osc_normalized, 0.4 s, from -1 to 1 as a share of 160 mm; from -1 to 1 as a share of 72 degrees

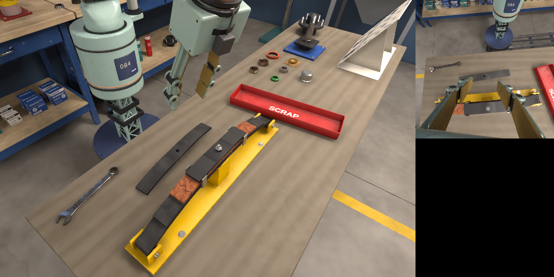R 806 -283 268, -30 0 -95, 20 98 -6, 78. Camera 1173 -673 645, -43 56 -71, 78 62 2

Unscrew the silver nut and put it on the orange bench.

[0.235, 0.006, -0.116, -0.021, -0.078, -0.225, 0.26]
